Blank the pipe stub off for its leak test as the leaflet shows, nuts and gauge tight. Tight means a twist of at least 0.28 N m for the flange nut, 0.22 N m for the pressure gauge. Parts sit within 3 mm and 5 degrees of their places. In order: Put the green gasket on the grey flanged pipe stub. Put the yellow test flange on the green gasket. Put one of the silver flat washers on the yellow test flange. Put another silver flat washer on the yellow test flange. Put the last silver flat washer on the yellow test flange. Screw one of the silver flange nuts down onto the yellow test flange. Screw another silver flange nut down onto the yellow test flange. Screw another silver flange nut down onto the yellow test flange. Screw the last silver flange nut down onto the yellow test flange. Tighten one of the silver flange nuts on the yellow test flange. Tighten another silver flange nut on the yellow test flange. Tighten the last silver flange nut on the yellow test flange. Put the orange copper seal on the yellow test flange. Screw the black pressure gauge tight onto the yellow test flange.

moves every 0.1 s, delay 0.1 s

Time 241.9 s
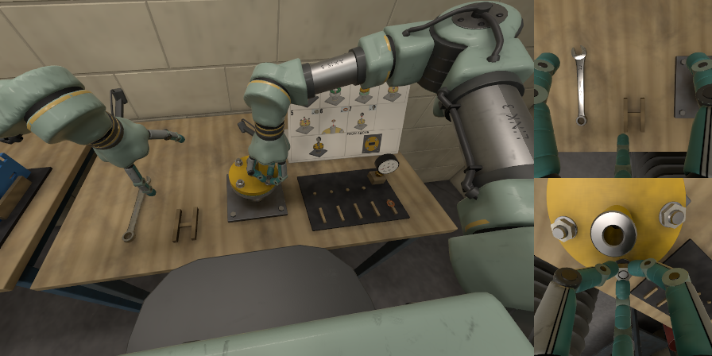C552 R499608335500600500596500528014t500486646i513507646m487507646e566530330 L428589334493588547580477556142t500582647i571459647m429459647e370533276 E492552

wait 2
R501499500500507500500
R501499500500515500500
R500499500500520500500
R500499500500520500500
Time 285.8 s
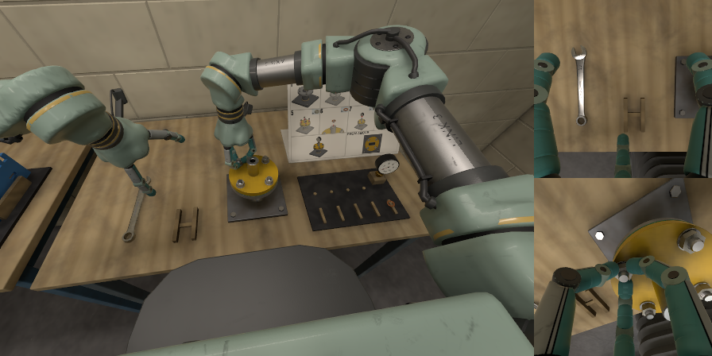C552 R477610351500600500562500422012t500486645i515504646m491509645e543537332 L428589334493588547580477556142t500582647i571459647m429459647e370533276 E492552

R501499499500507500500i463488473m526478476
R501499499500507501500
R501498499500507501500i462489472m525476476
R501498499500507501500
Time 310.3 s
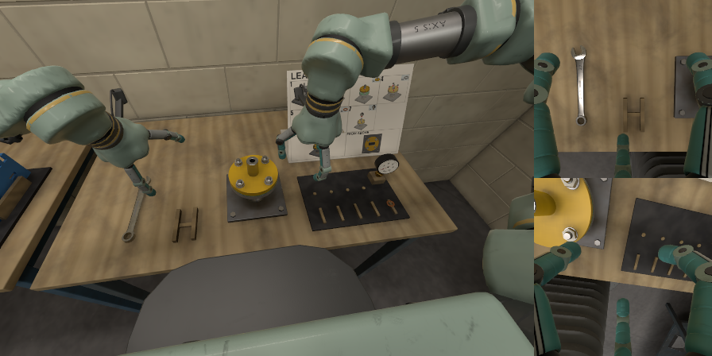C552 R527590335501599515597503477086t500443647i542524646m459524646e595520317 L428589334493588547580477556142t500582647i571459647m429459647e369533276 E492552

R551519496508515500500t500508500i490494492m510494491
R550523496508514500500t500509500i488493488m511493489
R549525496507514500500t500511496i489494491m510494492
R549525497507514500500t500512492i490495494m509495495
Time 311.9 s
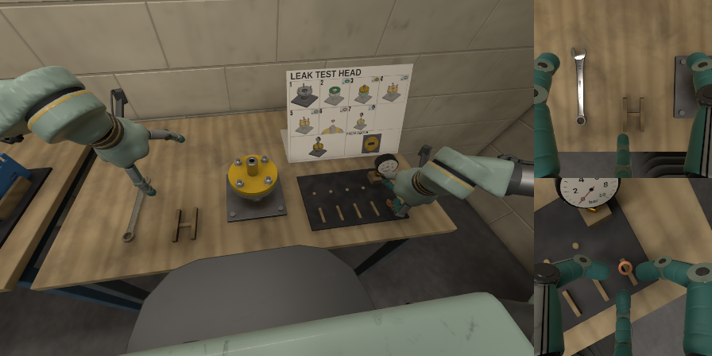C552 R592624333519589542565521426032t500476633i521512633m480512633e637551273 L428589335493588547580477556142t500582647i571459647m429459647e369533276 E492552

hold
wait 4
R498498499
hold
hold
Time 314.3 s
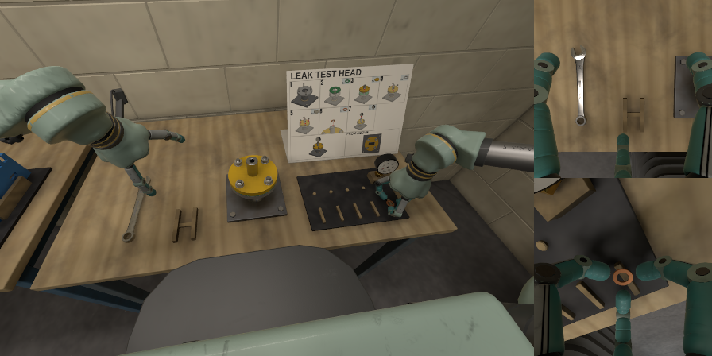C552 R592638333500600500562500422032t500476633i521512633m479512633e633550283 L428589334493588547580477556142t500582647i571459647m429459647e369533276 E492552

hold
hold
Rt500504500i496498500m504498500
Rt500505500i495497500m504497500
Rm504497500
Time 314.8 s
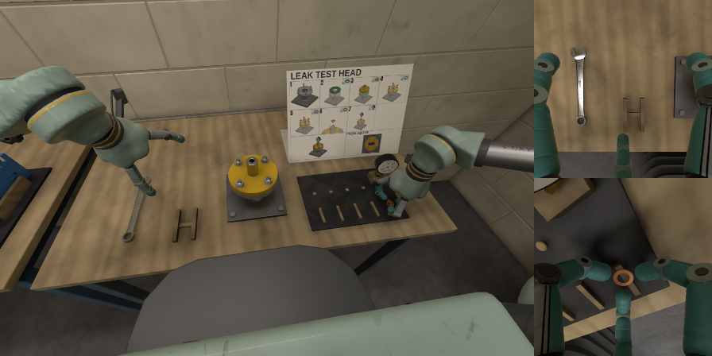C552 R592638333500600500562500422026t500479633i518511633m482511633e633550283 L428589334493588547580477556142t500582647i571459647m429459647e369533276 E492552

Rt500504500i495497500m504497500
Rt500503500i495497500m505497500
Rt500504500i495497500m505497500
Rt500504500i495497500m505497500
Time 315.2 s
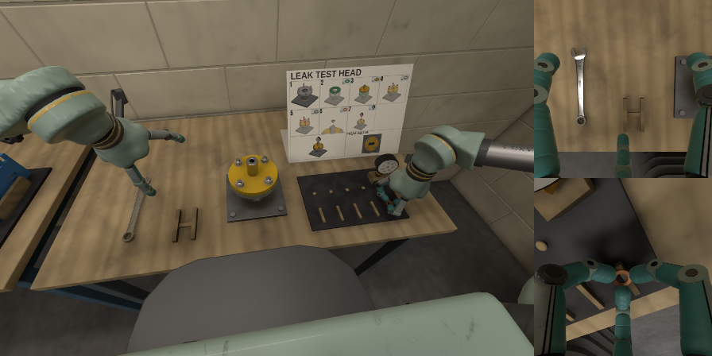C552 R592638333500600500562500422016t500483633i513508633m486508633e633550283 L428589334493588547580477556142t500582647i571459647m429459647e369533276 E492552

Rt500501499i497498498m502499498
Rt500503496i495497495m505497495
R500500499
Rt500503497
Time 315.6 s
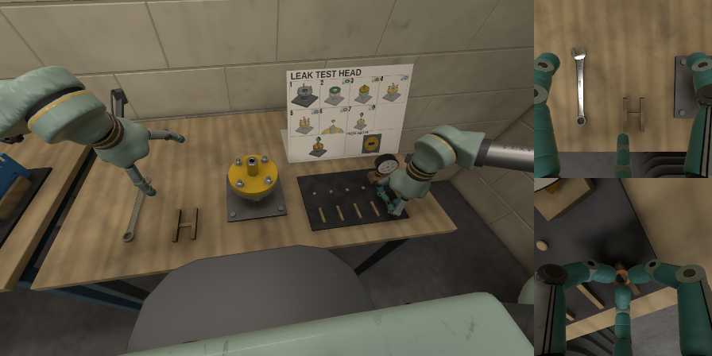C552 R592638333500600500562500422016t500483632i513507633m487508632e633550283 L428589334493588547580477556142t500582647i571459647m429459647e369533276 E492552

Rt500503498m505498497
hold
hold
R499491499
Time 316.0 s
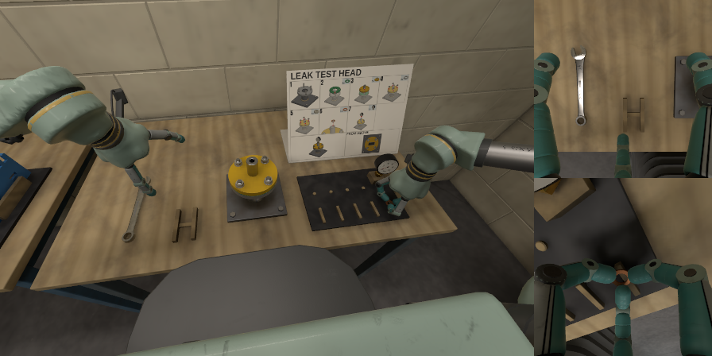C552 R592638333500600500562500422016t500483632i513507633m487508632e633550283 L428589334493588547580477556142t500582647i571459647m429459647e369533276 E492552

R497483499
R487474500502500499500
R475471501505500498500
R460470502510500497500
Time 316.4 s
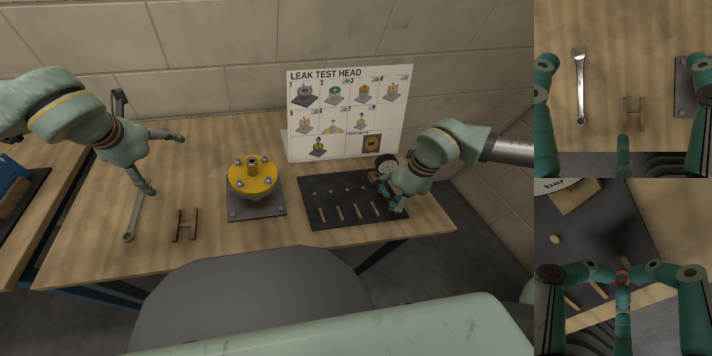C552 R589632333500600502562501422016t500483632i513507633m487508632e633549283 L428589334493588547580477556142t500582647i571459647m429459647e369533276 E492552

R450470503514500496500
R444471503517500497500
R443472503518500499500
R444472503517499501500
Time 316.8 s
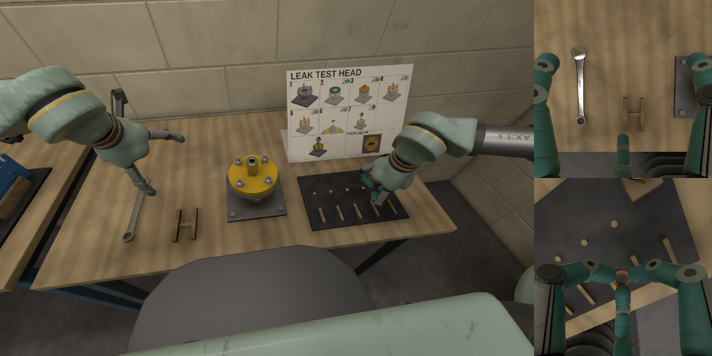C552 R569621336504597522562515423016t500483632i513507633m487508632e628545292 L428589334493588547580477556142t500582647i571459647m429459647e369533276 E492552

R445472503515499503500i495498497m504497498e471486536
R445472504512499505500e469484536
R445472504509499506500
R445472504505499507500
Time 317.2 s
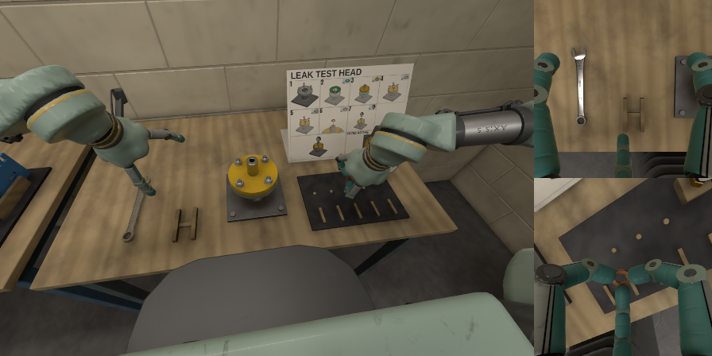C552 R552612337500593537562529427016t500483632i513507633m486507633e620540302 L428589334493588547580477556142t500582647i571459647m429459647e369533276 E492552

R446472504502499507500
R446473505497499506500
R445473506494499505500
R443476506489499503500
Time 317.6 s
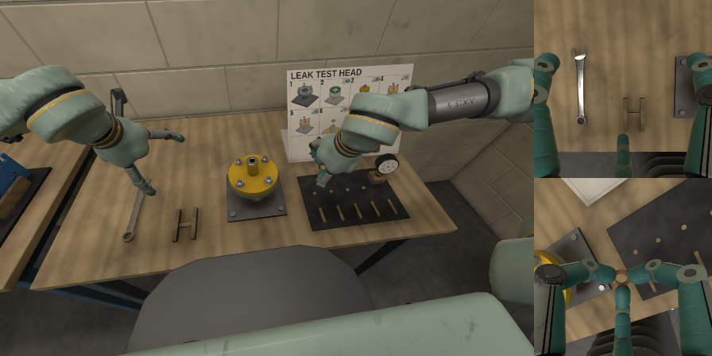C552 R532602339493592538561534428016t500483632i513507633m486507633e607535313 L428589334493588547580477556142t500582647i571459647m429459647e369533276 E492552

R441481506486499501500e445486529
R440487507484499499500e438489528
R439492507483499497500
R441495507483500496500
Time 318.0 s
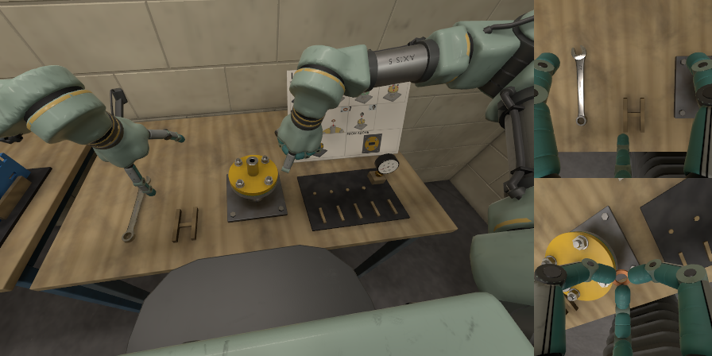C552 R507596342493598518561518423016t500483632i513507633m486507633e581529326 L428589334493588547580477556142t500582647i571459647m429459647e369533276 E492552

R445498506484500495500
R455499504488500495500
R466499503492500496500
R481498501
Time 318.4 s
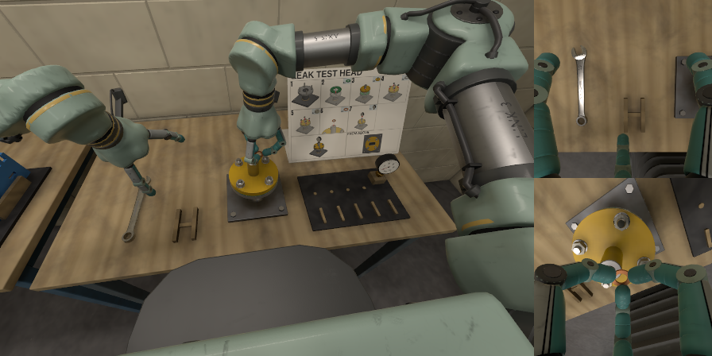C552 R490596343500600501562501422016t500483632i513507633m486507633e559529330 L428589334493588547580477556142t500582647i571459647m429459647e370533275 E492552

R493498500499500500500
hold
R502499499
hold
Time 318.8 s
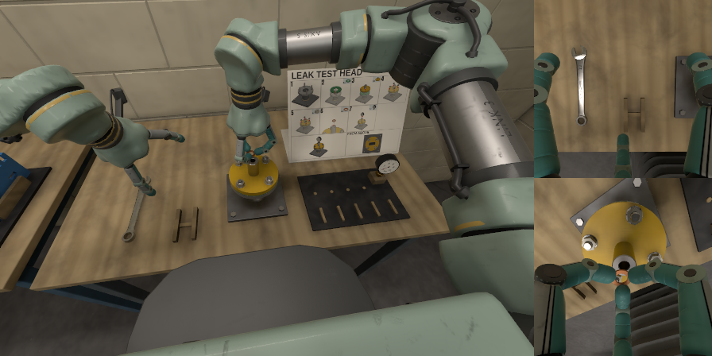C552 R488595343500600500562500422016t500483632i513507633m486507633e556529331 L428589334493588547580477556142t500582647i571459647m429459647e370532276 E492552

hold
hold
R502499499
hold
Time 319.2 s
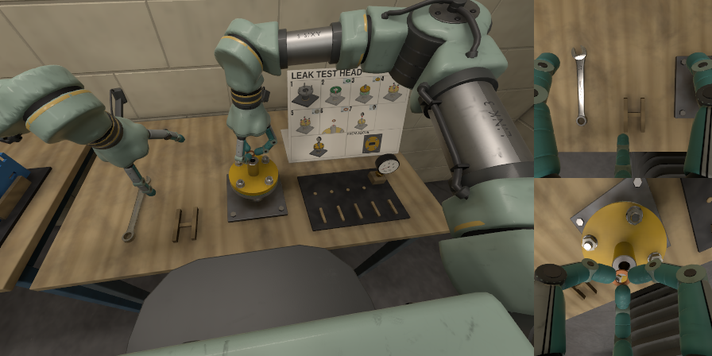C552 R488595343500600500562500422016t500483632i513507633m486507633e557529331 L428589334493588547580477556142t500582647i571459647m429459647e370533275 E492552

R503499500
hold
hold
hold
R501499498t500503499m505496497
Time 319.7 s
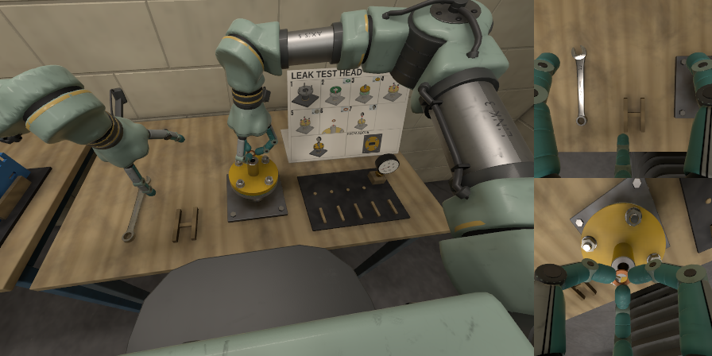C552 R488596343500600500562500422016t500483632i513507633m486507633e557529331 L428589334493588547580477556142t500582647i571459647m429459647e370533275 E492552

R501501498
R502504498
R503505498
R503506498
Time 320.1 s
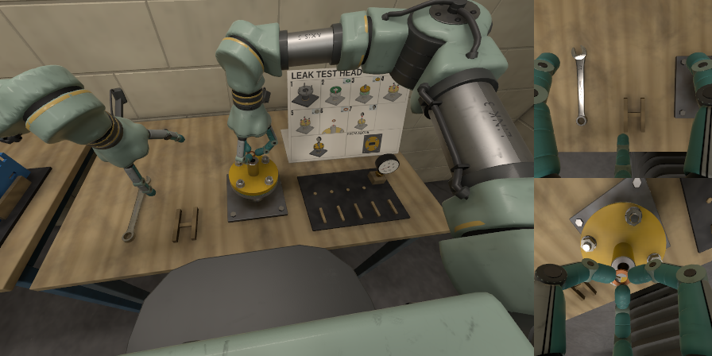C552 R488597343500600500562500422016t500483633i513507633m486507633e557530331 L428589334493588547580477556142t500582647i571459647m429459647e370533275 E492552

R502506498
R502506499
R501505499
R501505499
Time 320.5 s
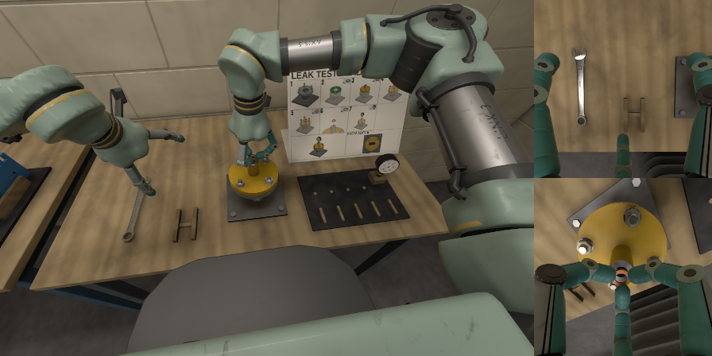C552 R488599343500600500562500422016t500483633i513507633m486507633e557531331 L428589334493588547580477556142t500582647i571459647m429459647e370533275 E492552

R501504499
R501503499
hold
hold
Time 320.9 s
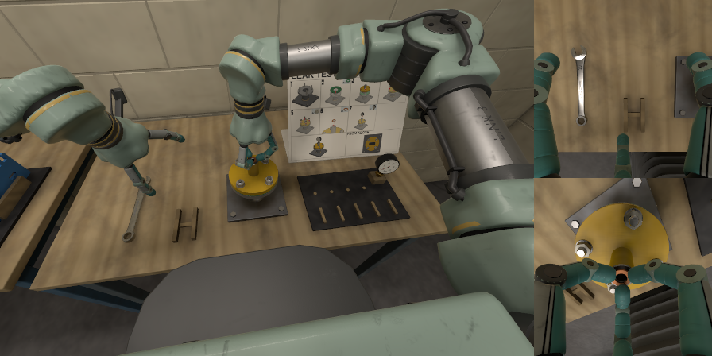C552 R488601343500600500562500422016t500483633i513507633m486507633e557532331 L428589334493588547580477556142t500582647i571459647m429459647e370533275 E492552

hold
Rt500502499i497498498m503498498
Rt500501500i499500500m501500500
Rt500499500i501501500m499501500
Rt500497500i502502500m497501500
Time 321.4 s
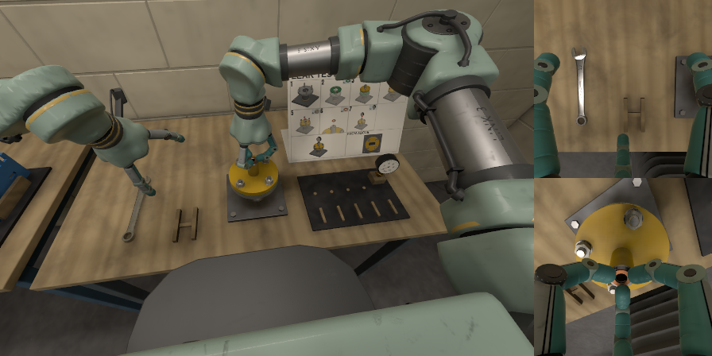C552 R488601343500600500562500422016t500483633i513507633m486507633e557532331 L428589334493588547580477556142t500582647i571459647m429459647e370533275 E492552

Rt500495500i504502500m496502500
Rt500492500i508504500m492504500
Rt500495501i507504500m494504500
Rt500497500
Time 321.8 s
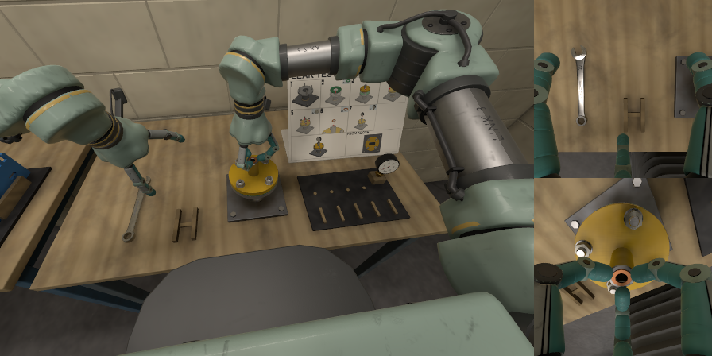C552 R488601343500600500562500422028t500476633i518510633m481510633e557532332 L428589334493588547580477556142t500582647i571459647m429459647e370533275 E492552

hold
hold
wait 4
R502497499
R502493499
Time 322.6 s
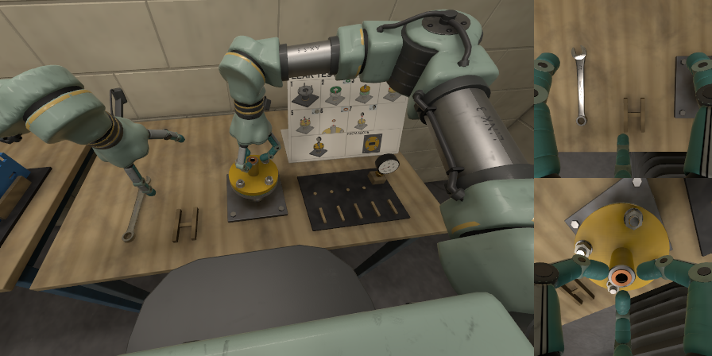C552 R488601343500600500562500422034t500475633i522513633m478512633e557532331 L428589334493588547580477556142t500582647i571459647m429459647e370533275 E492552

R501488499
R501483499
R501482499
hold
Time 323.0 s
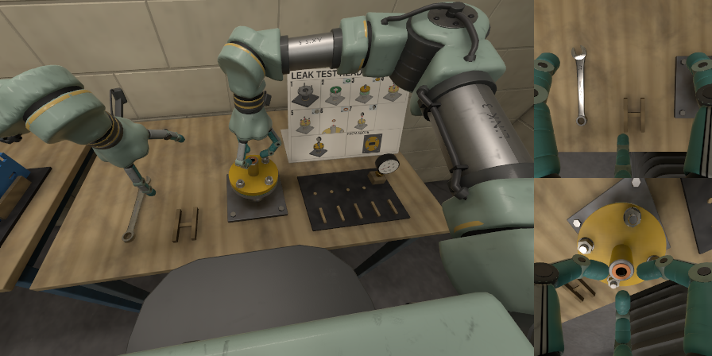C552 R488596343500600500562500422034t500474633i522513633m478512633e557529331 L428589334493588547580477556142t500582647i571459647m429459647e370533275 E492552

R501494499
R501498499
hold
hold
Rt500499501i501501501m499501501
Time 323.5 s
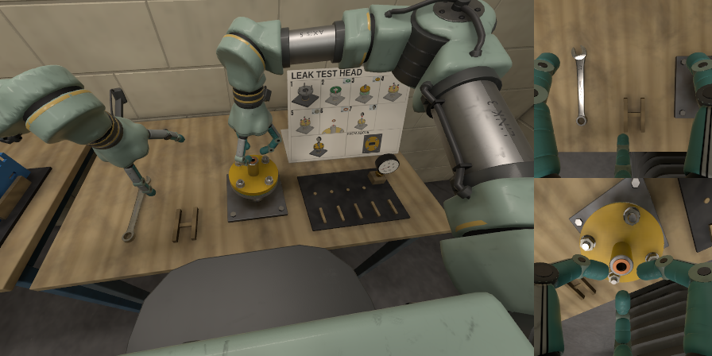C552 R488595343500600500562500422034t500474633i522513633m478512633e557528331 L428589334493588547580477556142t500582647i571459647m429459647e370533275 E492552

Rt500490508i509505508m491506508
Rt500475514i527515515m473516515
Rt500454513i541523513m459524513
Rt500455505i538522505m462522505
Rt500471499i524514498m476514498
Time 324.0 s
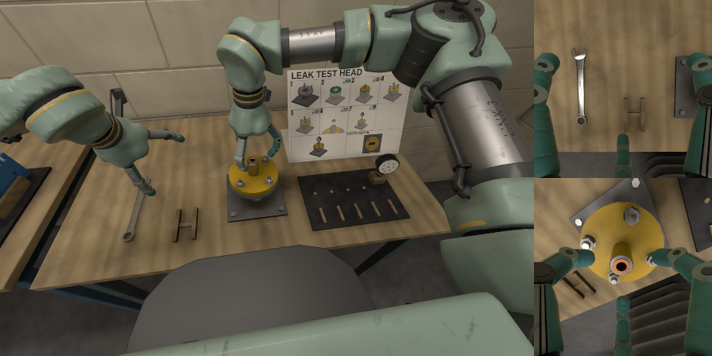C552 R488595343500600500562500422109t500438649i554531649m445532649e557528331 L428589334493588547580477556142t500582647i571459647m429459647e370533275 E492552

Rt500488498i511506498
Rm496502499
Ri501501500
R504497499501500500500t500509500i493497500m507496500
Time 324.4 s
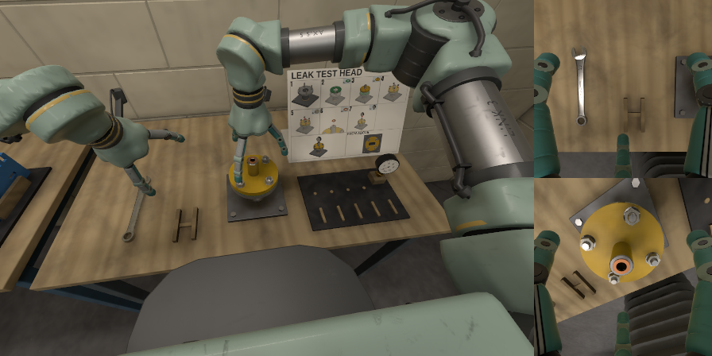C552 R488595343500600500562500422142t500418647i571541647m429541646e557528331 L428589334493588547580477556142t500582647i571459647m429459647e370533275 E492552

R512493500502501500500t500513500i489494500m511494500
R524490501504503500500m510494500
R541492503506506500500t500507499i491495499m509494499
R554496504507508499500t500505500i491495500m510494500
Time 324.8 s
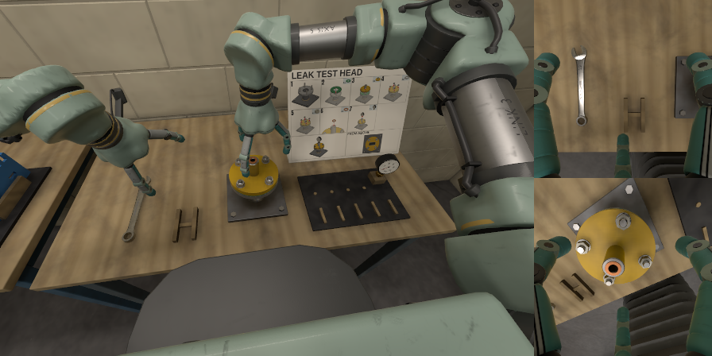C552 R496593344500600504559503420120t500432647i559534647m441534647e565526329 L428589334493588547580476556142t500582647i571459647m429459647e370533275 E492552

R563499505508509499500t500505500i490494500m510494500
R565501506509509499500t500506500i490494500m511494500
R565503506510510499500t500507500i490494500m510494500
R564505506510510499500t500508500i490494500m510494500
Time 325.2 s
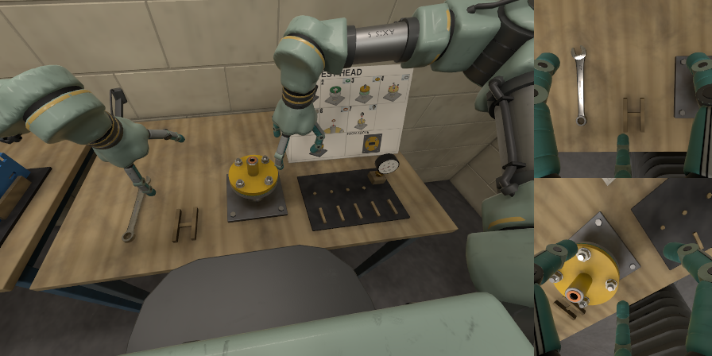C552 R518593347502599515550512414096t500439647i547527647m454526647e585526323 L428589334493588547580477556142t500582647i571459647m429459647e369533275 E492552

R564507505509510499500t500508500i490494500m509495500
R564509505509509499500t500509500i496498500m504498500
R564510505509509499500t500509500i496497500m504498500
R564511506510509499500t500508500i497498500
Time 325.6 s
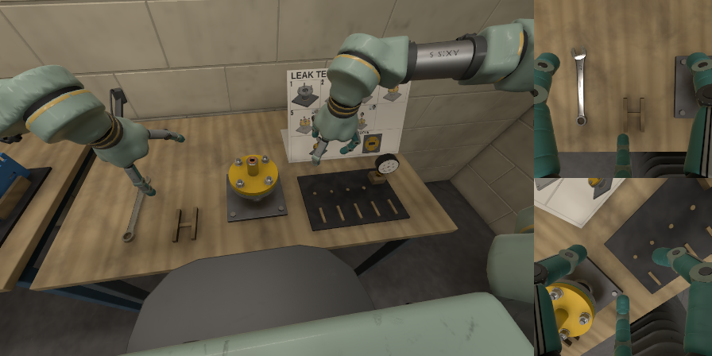C552 R542596350505596526539522411077t500450647i539523647m462522647e605529313 L428589334493588547580477556142t500582647i571459647m429459647e369533276 E492552

R563511505509509499500t500501500i496498500m504498500
R563510506509510499500t500504499i491495498m508495498
R563510505509510499500t500505500i499500500m501500500
R562510506510509498500t500505499i497498499m503499499e533517462
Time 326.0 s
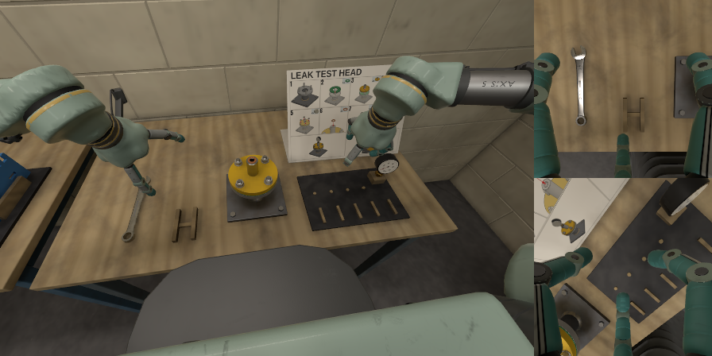C552 R565601353509593536528533410064t500456646i533519646m467519646e621536299 L428589334493588547580477556142t500582647i571459647m429459647e369533276 E492552

R560510505509509498500t500502500i504502501m496502501e529518463
R554509504509508499500e524516465
R545507503507507499500
R532505502505505499500
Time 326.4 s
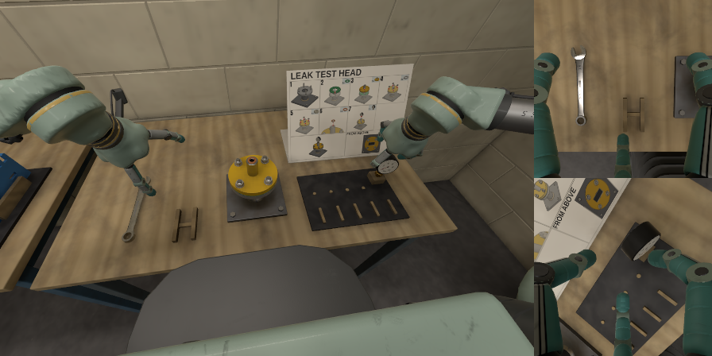C552 R585605355514588545519542411067t500458646i536521647m464520647e631542285 L428589334493588547580477556142t500582647i571459647m429459647e369533276 E492552

R516501501
R505500500
hold
hold
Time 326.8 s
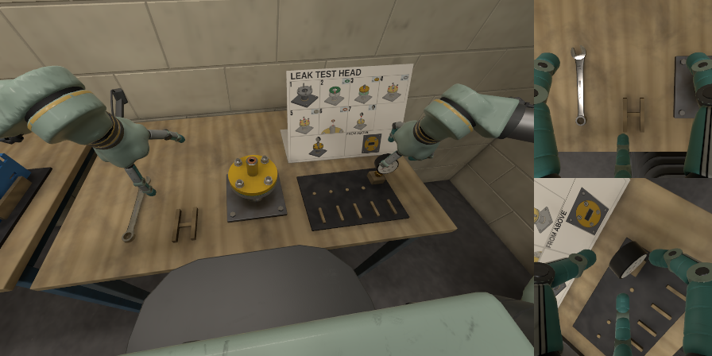C552 R590606356516587546518543412068t500458646i536521647m464521647e633544283 L428589334493588547580477556142t500582647i571459647m429459647e369533276 E492552

hold
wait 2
R498498498
hold
hold
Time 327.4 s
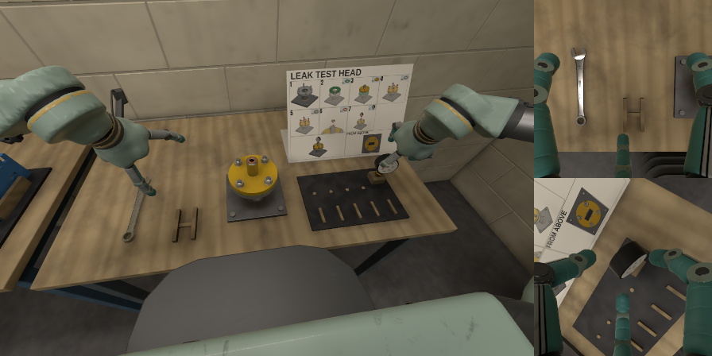C552 R589606356516587546518543412068t500458646i536521647m464521647e633544283 L428589334493588547580477556142t500582647i571459647m429459647e369533276 E492552

R499498499
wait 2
R501500500496501503500
R502502501491502506500
R503504503486504509500
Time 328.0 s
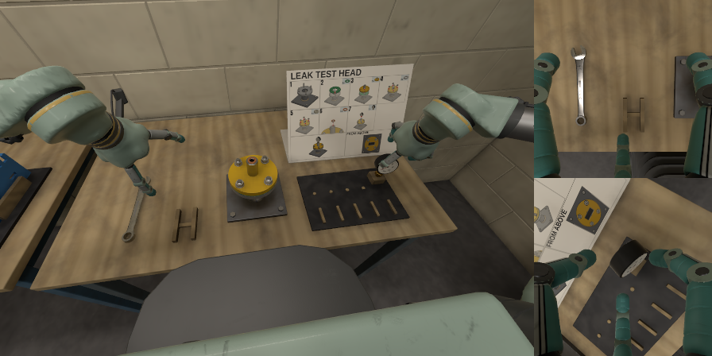C552 R589606356515589544516541410068t500458646i536521647m464521647e632543284 L428589334493588547580477556142t500582647i571459647m429459647e369533276 E492552

R503504503484505510500
R504504504482505511500
R504505503482505512500
R504505504482505512500
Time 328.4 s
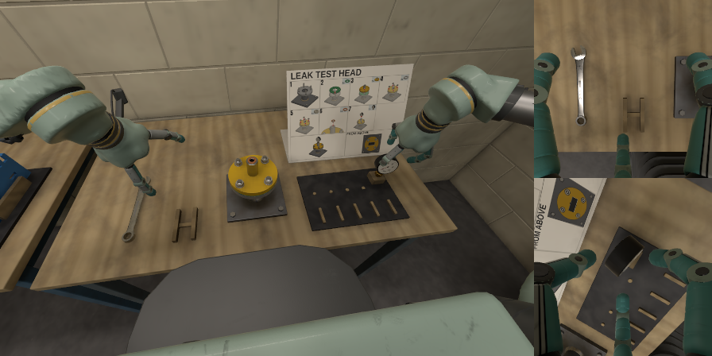C552 R591608357505597523507523403068t500458646i536521647m464521647e630542288 L428589334493588547580477556142t500582647i571459647m429459647e369533276 E492552

R504506503482505512500
R504506504482505511500
R503507503482505511500
R501512501486504508500
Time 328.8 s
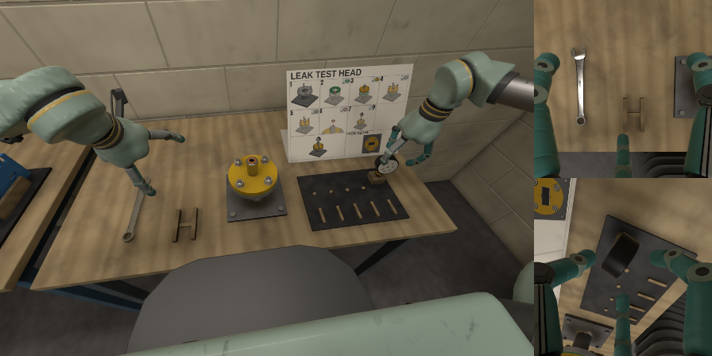C552 R592611358491600500499500400068t500458646i536521647m464521647e625542295 L428589334493588547580477556142t500582647i571459647m429459647e369533276 E492552

R499518499492502505500
R497520497497501502500
R497516497499500501500
R498509497
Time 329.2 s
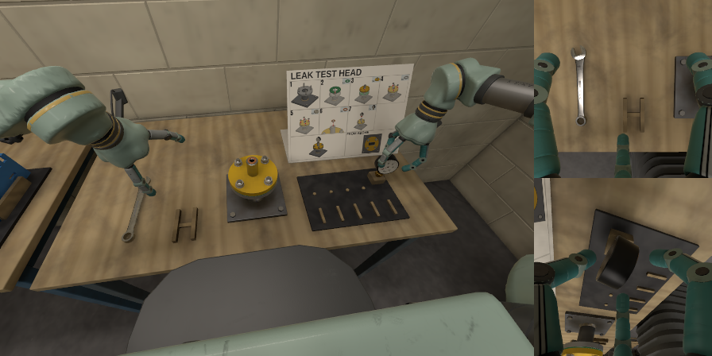C552 R591618358484598490496489401068t500458646i536521647m464521647e623545298 L428589334493588547580477556142t500582647i571459647m429459647e369533275 E492552

hold
hold
hold
Rt500504500i496498500m504498500
Rt500505500i495497500m505498500
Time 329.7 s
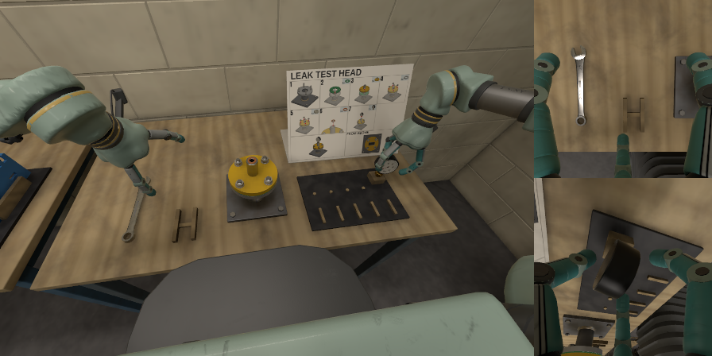C552 R591620357484598490496489401068t500458646i536521647m464521647e623546298 L428589334493588547580477556142t500582647i571459647m429459647e369533276 E492552

Rm505498500
Rt500505500i495497500m505497500
Rt500505500i495497500m504497500
Rt500505500i495497500m504497500
